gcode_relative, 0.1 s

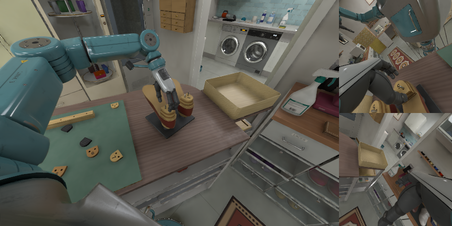R 420 -379 403, 0 0 -100, 100 0 0, 96, tips 15 -12 123, 21 106 124, 4 106 125. L 468 221 186, 0 0 -100, 37 93 0, 55, tips 15 -12 124, 24 -82 126, 7 -82 125. Base. Head 27 45. Camera 133 36 510, 64 32 -70, 45 -89 0

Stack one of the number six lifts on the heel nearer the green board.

T2 G91 G1 X-17.2 Y13.5 Z-2.6 A0.0 B-0.1 C2.3 S56.0
